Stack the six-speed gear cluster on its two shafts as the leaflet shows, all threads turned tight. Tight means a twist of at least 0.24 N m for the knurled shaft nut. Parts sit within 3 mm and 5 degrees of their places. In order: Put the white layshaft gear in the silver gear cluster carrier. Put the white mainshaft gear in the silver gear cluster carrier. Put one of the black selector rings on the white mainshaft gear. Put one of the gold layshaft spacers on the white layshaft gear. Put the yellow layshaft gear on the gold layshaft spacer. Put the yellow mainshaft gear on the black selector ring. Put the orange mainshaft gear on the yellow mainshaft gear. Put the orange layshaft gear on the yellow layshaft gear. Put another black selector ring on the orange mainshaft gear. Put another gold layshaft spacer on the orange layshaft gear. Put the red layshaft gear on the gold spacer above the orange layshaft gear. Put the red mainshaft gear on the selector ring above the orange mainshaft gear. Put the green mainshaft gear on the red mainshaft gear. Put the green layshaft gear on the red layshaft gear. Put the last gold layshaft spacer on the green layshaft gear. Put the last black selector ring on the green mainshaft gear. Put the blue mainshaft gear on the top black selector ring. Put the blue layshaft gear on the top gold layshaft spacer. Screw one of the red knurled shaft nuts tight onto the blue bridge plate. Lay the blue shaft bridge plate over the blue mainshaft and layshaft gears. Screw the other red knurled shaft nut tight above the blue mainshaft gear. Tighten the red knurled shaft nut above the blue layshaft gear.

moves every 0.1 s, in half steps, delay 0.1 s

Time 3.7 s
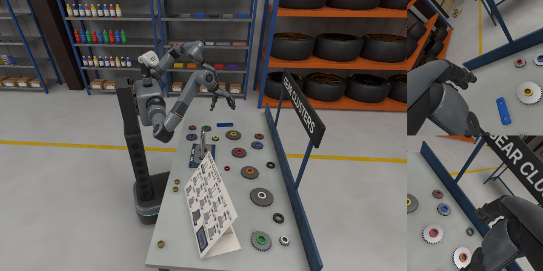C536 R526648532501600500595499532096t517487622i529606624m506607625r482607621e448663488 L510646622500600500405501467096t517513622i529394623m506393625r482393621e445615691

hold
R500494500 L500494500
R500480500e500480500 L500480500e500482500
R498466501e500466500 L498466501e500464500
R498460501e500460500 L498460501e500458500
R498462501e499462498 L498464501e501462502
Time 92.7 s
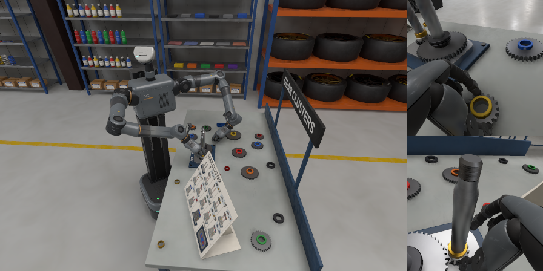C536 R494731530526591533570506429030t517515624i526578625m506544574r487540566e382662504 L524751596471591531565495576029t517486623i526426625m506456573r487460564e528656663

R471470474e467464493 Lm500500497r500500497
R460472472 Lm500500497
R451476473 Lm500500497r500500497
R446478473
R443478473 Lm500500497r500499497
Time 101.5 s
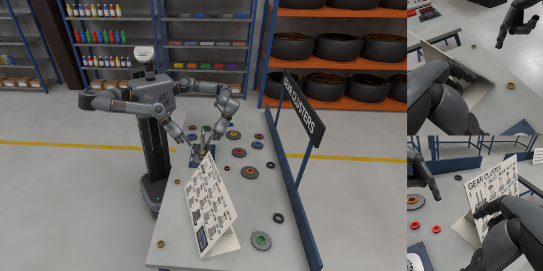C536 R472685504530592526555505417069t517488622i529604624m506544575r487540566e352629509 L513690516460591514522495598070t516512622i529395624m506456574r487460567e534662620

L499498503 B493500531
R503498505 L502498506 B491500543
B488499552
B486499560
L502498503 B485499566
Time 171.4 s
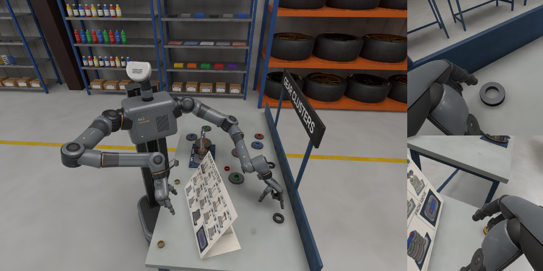C536 R465716419537593503490508401063t516492623i528600625m506544575r487540566e360655434 L592738435485591462403493523069t517513622i529399625m506456574r487460566e540687544

L517496479498498497500
hold
hold
L500500500
hold
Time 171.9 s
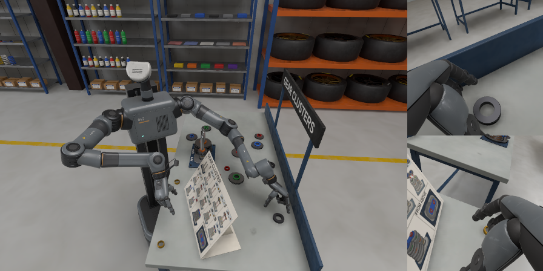C536 R465716419537593503490508401063t516492623i528600625m506544575r487540566e360655434 L596738430487591460402495520069t517513622i529399625m506456574r487460566e538687536

hold
hold
hold
hold
L502500499t500498501i500498500
L507510493t500489502i500503500
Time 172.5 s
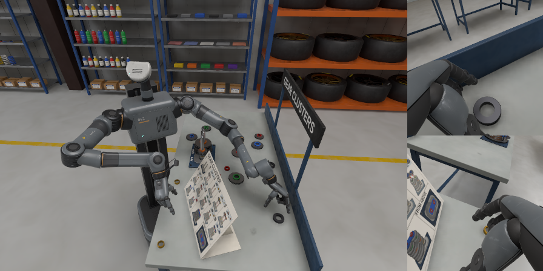C536 R465716419537593503490508401063t516492623i528600625m506544575r487540566e360655434 L596738430487591460402495520069t517513622i529399625m506456574r487460566e538687536

L510522486i500504500
L512534485i500506500
L513540487i500505500
L509538489t500496501i500505501
L504534495t499500500i500501500
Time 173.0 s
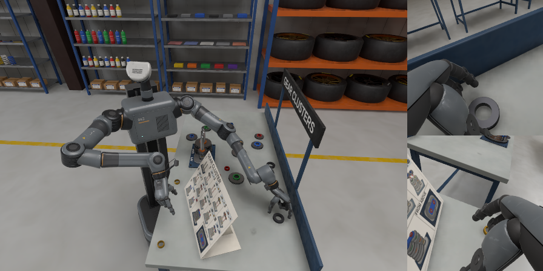C536 R465716419537593503490508401063t516492623i528600625m506544575r487540566e360655434 L599746426487591460402495520055t517502624i528405625m506456574r487460566e535688529

L502526499
L500518500t500501499
L500510500
hold
hold
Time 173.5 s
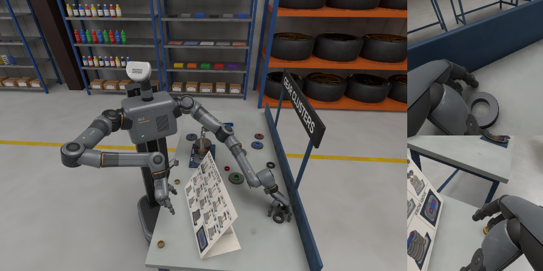C536 R465716420537593503490508401063t516492623i528600625m506544575r487540566e360655434 L599751426487591460402495520054t517501623i528406625m506456574r487460566e532690525

hold
L499502503t500494500i500505500e507496503
L498500501e506494506
Lt500494500i500505500
Lt500494500i499506500
Lt500494500i499506500
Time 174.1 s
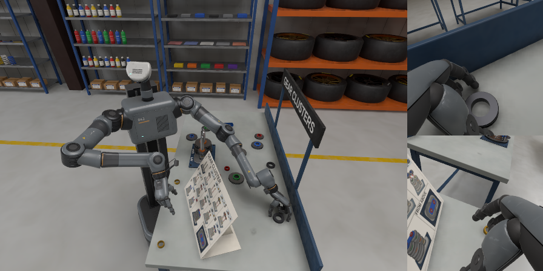C536 R465716419537593503490508401063t516492623i528600625m506544575r487540566e360655434 L599751426487591460402495520047t517496623i528409625m506456574r487460566e533690525

Lt500495500i500506500
Lt500496500i500506500
Lt500496500i500506500
R499500498t501505501i500498500 Li500506500
R487502492t500510501i499492500 Li500505500
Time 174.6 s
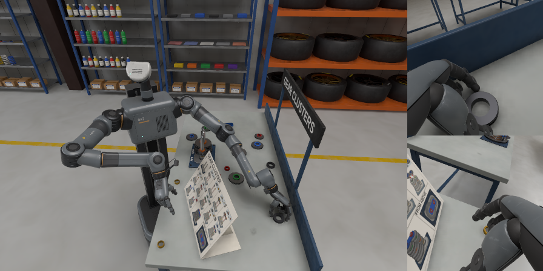C536 R465716419537593503490508401063t516492623i528600625m506544575r487540566e360655434 L599751426487591460402495520037t517489623i527416625m506456574r487460566e533689525

R474504486t500513501i499489500 Lt500503500i500505500
R463506481500502500500t500511500i499490500 Li500505500
R458506477500504500500t500509499i499490499 L500502500t500498500i500503500
R452506474500506500500t500509500i499490500 Lt500488500i499510499m500500498r500500498
R447508471500508500500t500503500i500496500e453490517 Lt501481498i499516497m500500497r500500497
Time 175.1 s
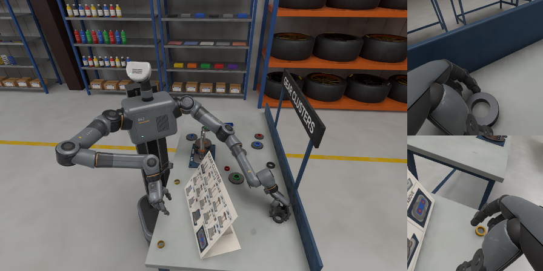C536 R457717415537593503489508401041t517507624i527586625m506544575r487540566e353654436 L599751426487591460402495520036t517491623i526421625m506456574r487460566e533689525

R441510469500508500500i500498500e456484520 Lt501480498i499519497m500500497
R439508466499510498500t500501500i500498500 Lt501479497i498520496m500500497r500500497
R438510464499510498500i500498500 Lm500500497r500500497
R437510467500510500500t500502500 Lt502479497m500500497
R437508467500510500500t500504499i499494499m500500499 Lm500500497r500500497
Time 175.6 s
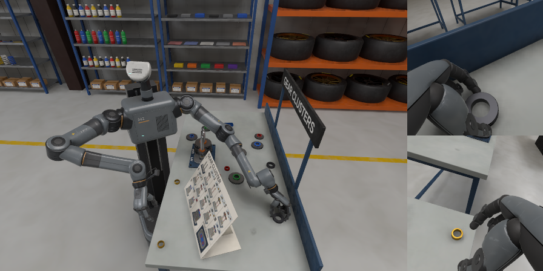C536 R441719407538592499481507402033t517512624i526579625m506544575r487540566e340652442 L599751426487591460402495520032t516487624i526423625m506456570r487460562e532689525

R439508466500510500500t500501500i500499500m500500501 L501500502
R439508466500512500500i500501500m500500501 L501486502m500500497r500499497
R439510466500512500500 L497466502
R437508467499510498500 L485442503
R435508467499510498500 L473426506500504500500t504479497m500499498r500499499
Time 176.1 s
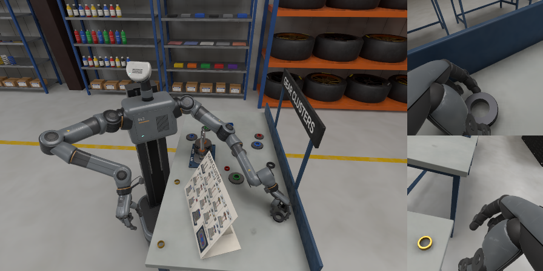C536 R424722397538592495471507405031t517513624i526578625m506544575r487540566e330649449 L599748426487591460402495520032t515487623i526423625m506456566r487459558e534688527

R436508468500510500500 L462414508500516500500
R438508469498510501500 L455410511500524500500
R437508467497512499500 L451408513498532501500e529460555
R437508467499512498500 L448412513498536501500t505479497i498520496r500499499e527456547
R437510467500510500500 L447412511500536500500e520456537
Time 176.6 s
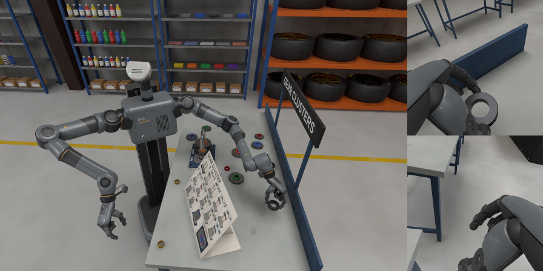C536 R407724388538592491461507408032t517513624i526579625m506544575r487540566e323647456 L588726429481591463407495535032t515487623i526423625m506455564r487458557e541681541

R436510466500510500500 L446412512501538502500
R436508466499510498500m500500499 L447412511501538502500
R437508467499510498500 L446414512501538502500
R437508467498512501500 L441416513498538501500
R437508467498512501500 L437418513498538501500
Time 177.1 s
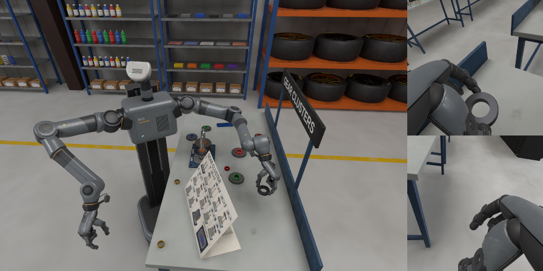C536 R389726378538592487453507412032t517513624i526579625m506544575r487540566e319645461 L573703432470591472424495565032t516487624i526422625m506455564r486457556e545671550

R436508466500510500500 L431426515499538503500
R439508466499510498500 L425434517499536503500
R437510467499510498500 L418444518500536500500
R437508467500510500500e503496498 L411452518500538500500
R437508467498510501500 L408464520499538503500e501486509
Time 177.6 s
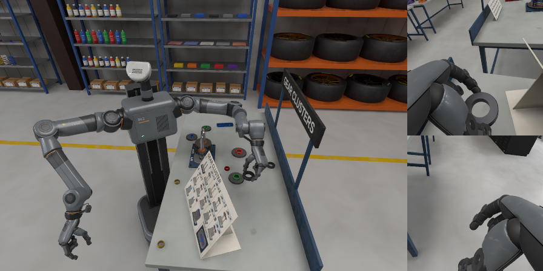C536 R372729369537591483444507417032t517513624i526579625m506544575r487540566e318644463 L553684437462591483450495586032t516487624i526422625m506455564r486457556e546664554

R439508466498512501500 L405474520499538503500t505479497e501486509
R437510467500512500500 L403482521501538502500e500496500
R437508467497510499500 L401488520500538500500e499506496
R437508467497510499500 L401494520498536501500e499506496
R439508466500510500500 L402498522499536503500e500506493
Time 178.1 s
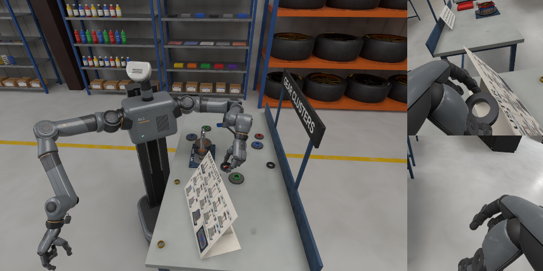C536 R355731359535591478436506423032t517513624i526579625m506544575r487540566e319645462 L527678444459591497483495598032t517487624i526422625m506455564r486457556e547662555

R443506468500510500500 L403498521501536502500
R448508472 L403498521501536502500
R452506474498506501500 L402498522499536503500
R457506478 L402500522499536503500
R466504482 L402502522500536500500
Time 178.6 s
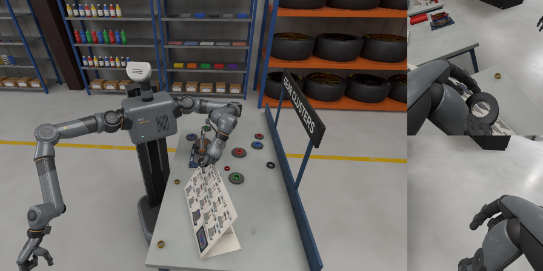C536 R339734351534591475431506428032t517513624i526579625m506544575r487540566e320648459 L500678450460591511517495598032t517487624i526422625m506455564r486457556e546665551

R473502484500502500500 L405506523500534500500
R484502491 L417512519501526502500
L432518517501516502500
L457526512500508500500
L480532506
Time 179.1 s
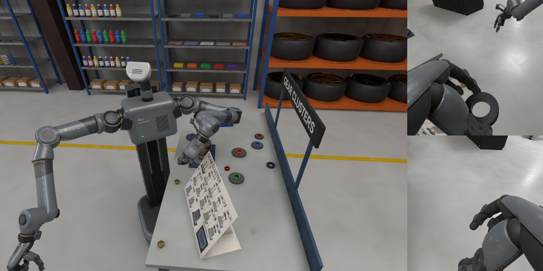C536 R333735347533591475430506429032t517513624i526579625m506544575r487540566e321649458 L476681456464591522543495590032t517487624i526422625m506455564r486457556e545669542

L494522502
L500506500499500503500
hold
L500498500
B500500500
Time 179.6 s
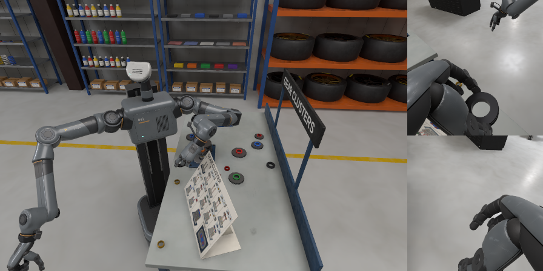C536 R333735347533591475430506429032t517513624i526579625m506544575r487540566e321649458 L473686457464591522544495590032t517487624i526422625m506455564r486457556e544671542

B496500499
B490500498
B482500498
B474500500
B467500503
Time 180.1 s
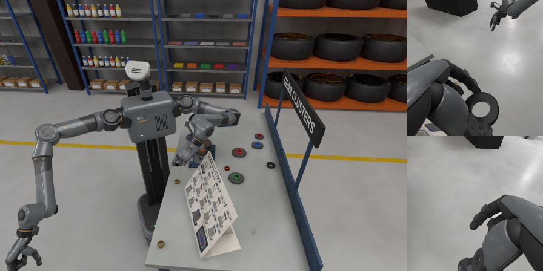C536 R326735354532591474428506431032t517513624i526579625m506544575r487540566e317649463 L469686460464590524546495589032t517487624i526422625m506455564r486457556e542671543

B461499503
B455499502
B449499498
B444499495
B439499493
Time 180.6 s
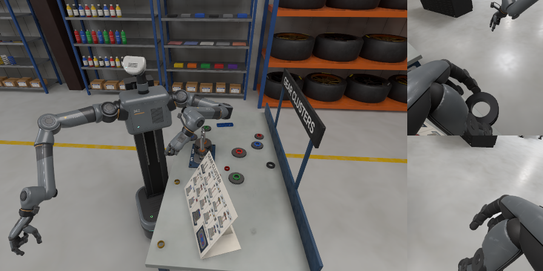C536 R311735379532591474426506432032t517513624i526579625m506544575r487540566e306649486 L457686481465590524548495588032t517487624i526422625m506455564r486457556e533671561

B436499492
B434499490
B432499489
B430499487
B429499486
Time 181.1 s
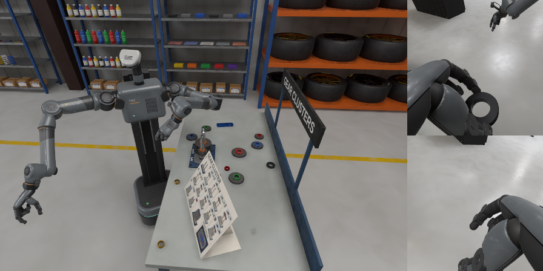C536 R290735416531591472424506435032t517513624i526579625m506544575r487540566e289649523 L439686513466591525551495586032t517487624i526422625m506455564r486457556e518671589

B430500484
B431500484
Lt502479497 B433500485
B436500488
B440500488
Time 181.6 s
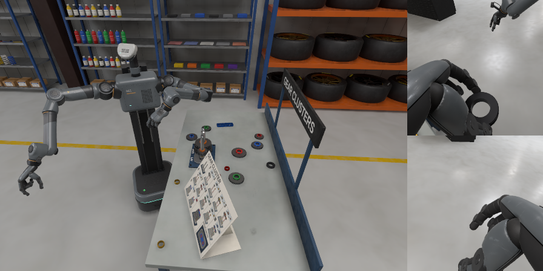C536 R267735457530591471421506439032t517513624i526579625m506544575r487540566e271649564 L420686547467591527555495583032t517487624i526422625m506455564r486457556e504671619

B445500488
B450500489
B455500490
B461500492
B468499493
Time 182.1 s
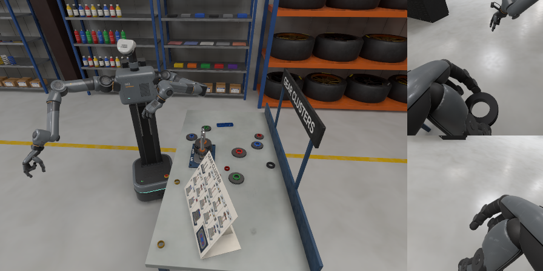C536 R251734489528591469419506442032t517513624i526579625m506544575r487540566e259649597 L408686573468591528558495581032t516487624i526422625m506455564r486457556e493671642

B475499495
B482499495
Lt505479497 B489499496
B497499499
B506499507
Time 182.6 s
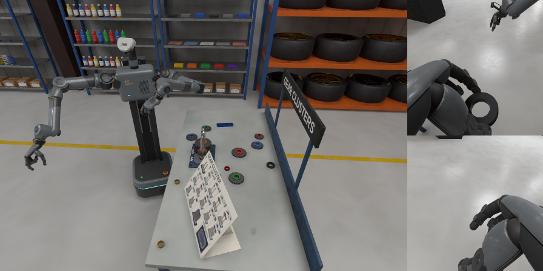C536 R245734501528591469418506443032t517513624i526579625m506544575r487540566e254649611 L404686582469591528560495580032t516487624i526422625m506455564r486457556e489671652

B516500519
R504502495 L504502495 B526500534
R507502493 B535501546
B544502554
R507500496 L508502497 B550503561
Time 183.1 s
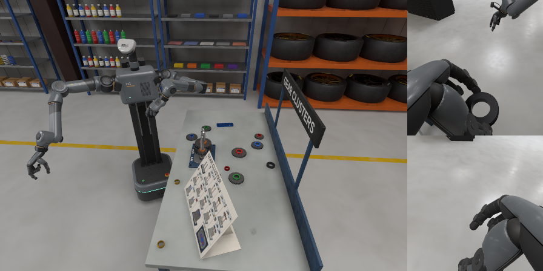C536 R266734478531591472423506436032t517513624i526579625m506544575r487540566e263649593 L416686574467591525552495585032t517487624i526422625m506455564r486457556e494671651

L504500499 B557504566
R503500498 B561504570
B564505572
B566505574
R504498502 B567506574
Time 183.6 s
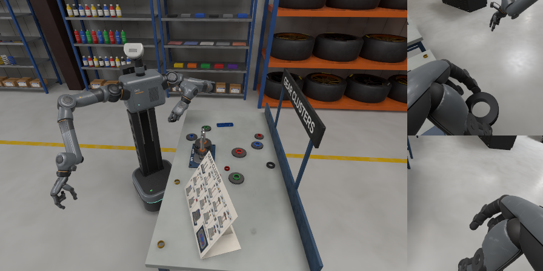C536 R334735429537591481442506419032t517513624i526579625m506544575r487540566e300650542 L455686560461591516529495596032t517487624i526422625m506455564r486457556e510671655

B565505571
B562505567
B558505561
B553504556
R497496502 B546503546
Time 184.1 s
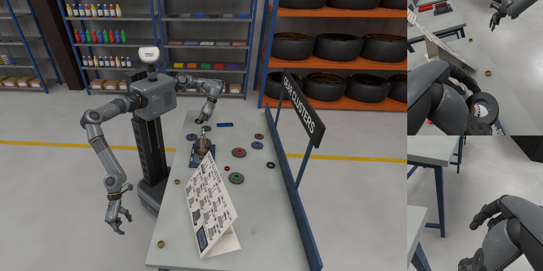C536 R417735399540591491466506406032t517513624i526579625m506544575r487540566e355650497 L498686557458591505502495600032t517487624i526422625m506455564r486457556e526671663

B538503537
R494496502 B529502529
R492496503 B519502519
L494496502 B510501507
R489498502
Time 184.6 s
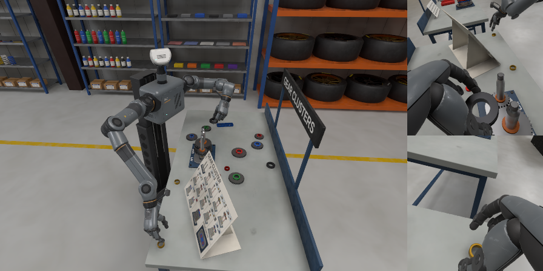C536 R457735392541591496477506403032t517513624i526579625m506544575r487540566e388649480 L519686559457590500490495599032t517487624i526422625m506455564r486457556e534671669

hold
hold
hold
L503500501
hold
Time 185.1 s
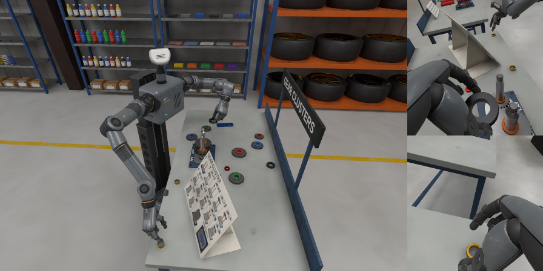C536 R455735392541591496477506403032t517513624i526579625m506544575r487540566e388649480 L518686558458591500491495599032t517487624i526422625m506455564r486457556e535671668

hold
hold
hold
R498500501 L500500500 B500500500
R482504502500502500500 L494506499500502500500
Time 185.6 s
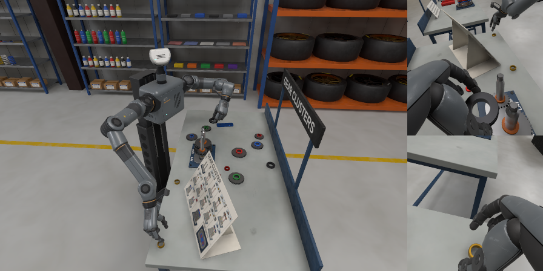C536 R456735392541591496477506403032t517513624i526579625m506544575r487540566e388649480 L518686559458591500490495599032t517487624i526422625m506455564r486457556e534671668

R466508503500504500500 L485514496500504500500
R460510505500504500500 L481516496500504500500
R463508506 L483512497
R478506503500502500500 L492508498500502500500
hold
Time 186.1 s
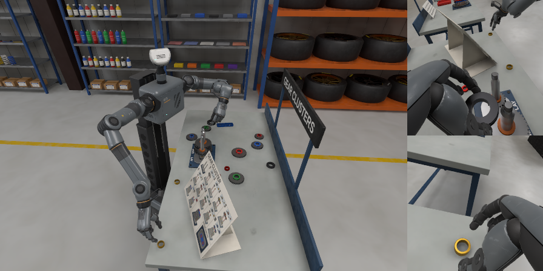C536 R447737393541591495474506403032t517513624i526579625m506544575r487540566e384648481 L515689558458591501493495600032t517487624i526422625m506455564r486457556e534673668

hold
L500498500
R500500500 L496498501
R503510493 L483498499
R509524484 L469498497t502479497
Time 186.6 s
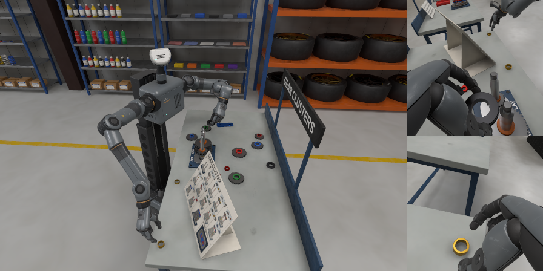C536 R447737393541591494474506404032t517513624i526579625m506544575r487540566e384648481 L514690558458591502493495600032t517487624i526422625m506455564r486457556e534673667

R512536482 L460498493
R511542483 L455502494
R507540488 L461506495
R503534493 L469512497
R501526497 L481522501
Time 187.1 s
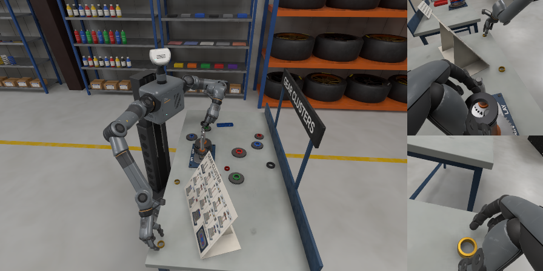C536 R450747388541591495474506404032t517513624i526579625m506544575r487540566e390656479 L503691556458591502493495600032t516487624i526422625m506455564r486457556e535674666

R500520500 L491530501
R501510502 L497532499
L500532500
L500530500t505479497
L500526500
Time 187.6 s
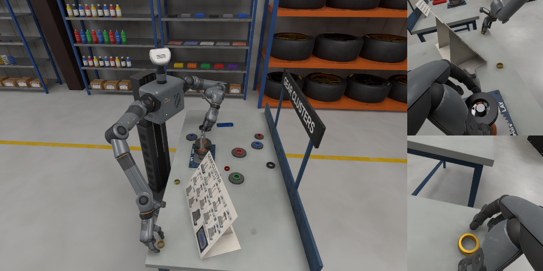C536 R450751388541591494474506404032t517513624i526579625m506544575r487540566e392659478 L501699556458591502494495600032t516487624i526422625m506455564r486457556e533677667

L500522500
Rt500501499 L500522500
L500524500
L499526498
Ri500501500 L500536500
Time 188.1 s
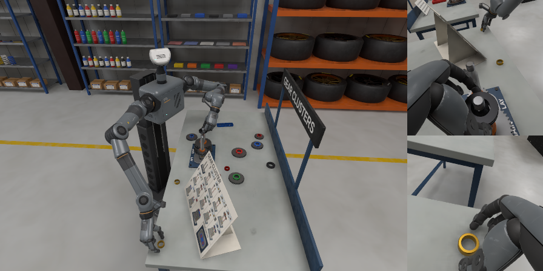C536 R450751388541591494474506404031t517514623i526579625m506544575r487540566e392659478 L501706556458591501494495600032t517487624i526422625m506455564r486457556e532680668

Rt500499500 L501540502
L499550503
L498556501
L500550500
L498542501
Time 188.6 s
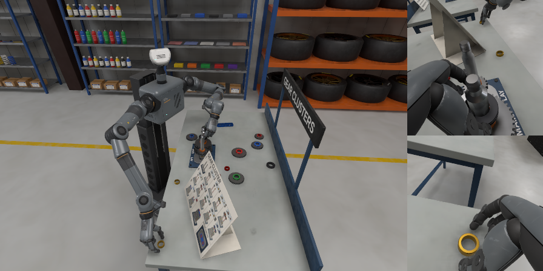C536 R450751388541591494474506404031t517514623i526579625m506544575r487540566e392659478 L501719556458591502494495600032t517487624i526422625m506455564r486457556e530685669

Ri500501501 L498532501
L498522501
L498512501
hold
hold
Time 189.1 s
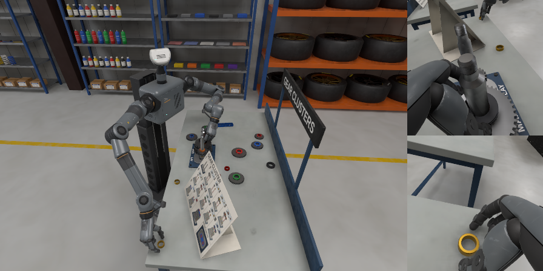C536 R450751388541591494474506404031t517513623i526579626m506544575r487540566e392659478 L501725556458591502494495600032t517487624i526422625m506455564r486457556e528688669

R500502500t500503501i500496500 Lt503485498i499515497
R498500501t500505501i500494500 L498498501t501495500i500505500
Lt500501500i500499500
Rt500505500i500493499 Lt500502500i500499500
Rt499505499i499492499 Lt500502500i500499500
Lt500502500i500499500
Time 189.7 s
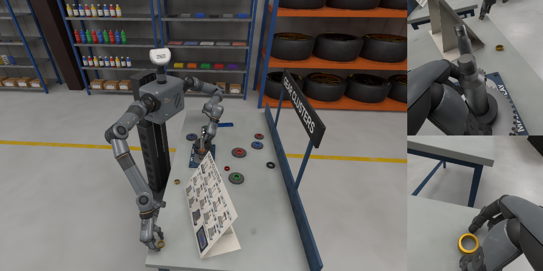C536 R450751388541591494474506404023t517519624i526571625m506544575r487540566e391659478 L501725556458591502494495600035t517488624i527419625m506455564r486457556e528688670

Rt500504500i500495500 Lt500505500i500495500m500500502r500501502
Rt500499500i500499500 Lt500508500i501491500m500501505r500501505
Rt501507499i500494498m500500499r500500499 Li500493500m500502507r500501506
Rt501514497i499487496m500500497r500500497 Lt500504500m500501507r500501505
Rt501510498i499491497 L504494499t500504500i500497500m500500506r500501505
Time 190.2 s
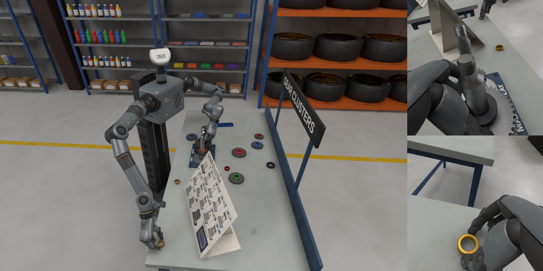C536 R450751388541591495474506404017t517521623i525566624m506544574r487540566e392659478 L501725556458591502494495600046t517496624i527411625m506456570r487458561e528688670

Ri500493499m500500497r500500497 L510484501t500507500i500494500r500501504
Rt501508499m500500497r500500497 L513474501r500501503
Rm500500497r500500497 L514468503m500500501
Ri499492498m500500497r500500497 L516464506r500500501
L519462507i500499500
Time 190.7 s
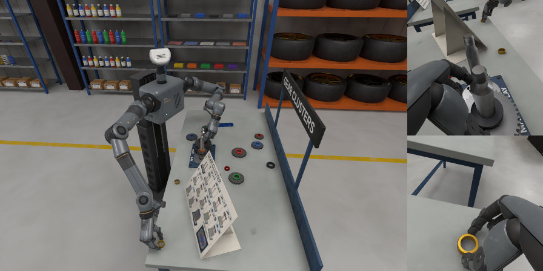C536 R450751388541591495474506404016t516523623i525567625m506544569r487540561e392659478 L504719557458591502493495600056t516503624i528405625m506456575r487460566e529686670

R501492502m500500497r500501497 L527468511500498500500
R502474503 L535480517
R507454514500498500500m500500497 L544492523500494500500
R512440533500496500500r500501499 L550500529500490500500
R517434551500488500500 L557506534500486500500
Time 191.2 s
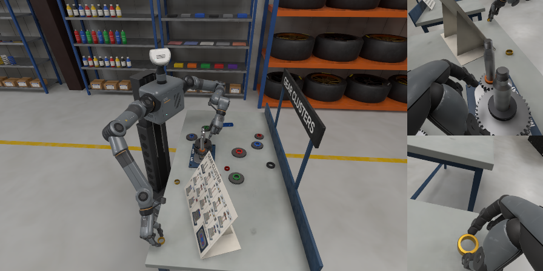C536 R451744391541591495475506403016t516523623i525567625m506544565r487541558e389655479 L514713561458591500490495599057t516504624i528404625m506456575r487460567e529680674

R521434560500476500500t502509498i499491497m500501499r500501499 L559510535500482500500
R525436563500468500500t503511498i499489497r500501499 L562514536500480500500e484472537
R526442564502464499500t503513497i499487496 L562516536500480500500e483474535
R525448563503462501500t503515497i499486495 L562518536500480500500
R526448564502462499500t503517496i499484494 L562518536500480500500
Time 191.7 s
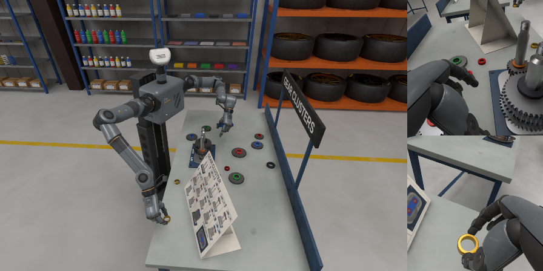C536 R457727408541591505500506400016t516523623i525566625m506545564r486543556e379642485 L531716570458591492473495596057t516504624i528404625m506456575r487460567e525674684

R526450564502462499500t503518496i498482494 L562518536500480500500
R527454566502462499500 L562518536500480500500
R528456568500462500500 L562518536502478499500
R528458568501464502500 L562518536502478499500
R529462569503464501500 L559518535500480500500
